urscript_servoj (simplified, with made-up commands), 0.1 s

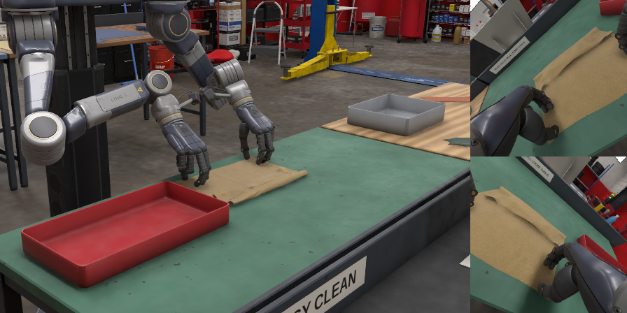R joints 22 50 -90 108 14 -95 77, 422 -8 15, 0 0 -100, 100 -1 0, 35, tips 14 20 124, 24 70 125, 7 70 125, -10 40 66, -21 39 59. L joints 83 39 -100 122 20 -77 34, 418 216 15, 0 -1 -100, -100 0 0, 33, tips 15 -22 124, 24 -70 125, 6 -71 125, -10 -40 66, -22 -39 59. Torso joints 542. Base. Camera 1428 -901 520, -66 68 -32, 72 70 1
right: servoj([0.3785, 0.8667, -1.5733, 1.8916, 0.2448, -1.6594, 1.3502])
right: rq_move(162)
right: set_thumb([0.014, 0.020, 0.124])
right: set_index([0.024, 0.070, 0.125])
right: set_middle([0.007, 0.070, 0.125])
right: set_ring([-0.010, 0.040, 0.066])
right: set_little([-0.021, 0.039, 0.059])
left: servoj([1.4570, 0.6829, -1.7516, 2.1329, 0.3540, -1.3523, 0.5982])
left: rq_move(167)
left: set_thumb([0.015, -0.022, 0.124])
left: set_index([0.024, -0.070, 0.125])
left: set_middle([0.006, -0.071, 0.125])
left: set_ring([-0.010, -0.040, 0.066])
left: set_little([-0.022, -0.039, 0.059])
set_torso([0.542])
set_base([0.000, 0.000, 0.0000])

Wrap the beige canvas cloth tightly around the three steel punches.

right: servoj([0.3792, 0.8662, -1.5759, 1.8730, 0.2416, -1.6424, 1.3450])
right: rq_move(187)
right: set_thumb([0.015, 0.025, 0.125])
right: set_index([0.024, 0.065, 0.125])
right: set_middle([0.007, 0.065, 0.125])
left: servoj([1.4393, 0.6836, -1.7339, 2.1156, 0.3611, -1.3501, 0.5939])
left: rq_move(188)
left: set_thumb([0.015, -0.026, 0.124])
left: set_index([0.024, -0.065, 0.125])
left: set_middle([0.006, -0.066, 0.125])
left: set_ring([-0.010, -0.041, 0.065])
left: set_little([-0.021, -0.039, 0.060])
set_base([0.000, 0.000, -0.0002])
